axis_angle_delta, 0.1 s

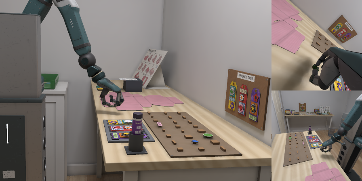R -44 -423 27, -1 0 -100, -26 -97 0, 6, tips 18 32 107, 18 61 108, 7 44 67. Base. Camera -1386 -304 343, 97 -16 -17, -16 -99 4

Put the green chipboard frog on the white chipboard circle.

position: 4.1 -2.1 0.4; rotation: 0.01 0.00 1.00 5.8; gripper: 0.3; thumb: 0.0 0.1 -0.1; index: 0.1 -0.3 -0.1; middle: 0.0 0.0 0.0
base: 0.0 0.0 0.0
